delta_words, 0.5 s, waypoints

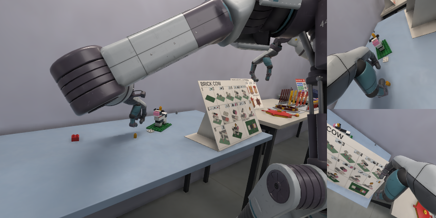R 582 56 1186, 15 98 -16, -64 22 74, 45, tips 21 26 153, 30 90 155, 5 91 154. L -101 331 957, 1 100 1, -35 1 -94, 22, tips 24 -29 133, 25 -88 135, 8 -54 93. Base. Camera 394, 2 24 97, 100 -9 0

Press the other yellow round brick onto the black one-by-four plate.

R down 1 tipaway 0 open 1t500500500i500500500m500500500 L left 6 down 16 near 10 tipaway 0 open 1t500500500i500500500m500500500 B500500500
